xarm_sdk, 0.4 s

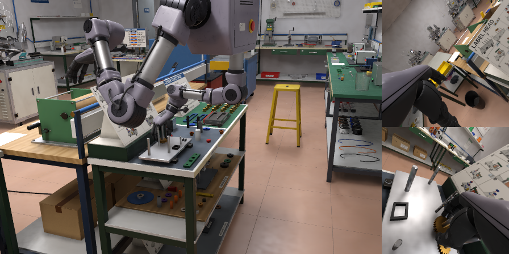R 393 -181 856, 2 1 -100, 51 86 2, 37, tips 15 21 124, 23 72 125, 5 73 125, -12 43 56, -28 40 50. L 438 230 1196, 13 16 -98, -99 11 -12, 96, tips 15 12 123, 26 -105 124, 5 -106 125, -16 -106 122, -40 -102 103. Base. Camera -514 1178 1424, 46 -84 -30, -88 -48 -2
right.set_servo_cartesian([393.4, -180.6, 855.7, 178.8, 0.4, 149.3])
right.set_gripper_position(324)
right.move_thumb(15.2, 21.0, 124.2)
right.move_index(22.8, 72.5, 125.4)
right.move_middle(5.0, 72.7, 125.2)
right.move_ring(-11.8, 42.8, 55.7)
right.move_little(-27.7, 40.1, 50.4)
left.set_servo_cartesian([438.1, 230.4, 1195.6, -173.2, 10.0, -95.0])
left.set_gripper_position(850)
left.move_thumb(15.0, 12.0, 123.1)
left.move_index(25.9, -105.4, 124.4)
left.move_middle(5.0, -106.2, 125.3)
left.move_ring(-16.1, -106.3, 121.7)
left.move_little(-39.7, -102.0, 103.2)
base.move(0.0, 0.0, 0.0)

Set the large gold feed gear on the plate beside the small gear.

right.set_servo_cartesian([394.2, -181.0, 853.3, 178.8, 0.6, 149.2])
right.set_gripper_position(345)
right.move_thumb(15.2, 20.0, 124.2)
right.move_index(22.8, 73.5, 125.4)
right.move_middle(5.0, 73.7, 125.2)
right.move_ring(-11.6, 42.6, 55.9)
right.move_little(-27.3, 39.4, 50.9)
left.set_servo_cartesian([438.1, 230.5, 1195.6, -173.2, 10.0, -95.0])
base.move(0.1, 0.2, 0.0)
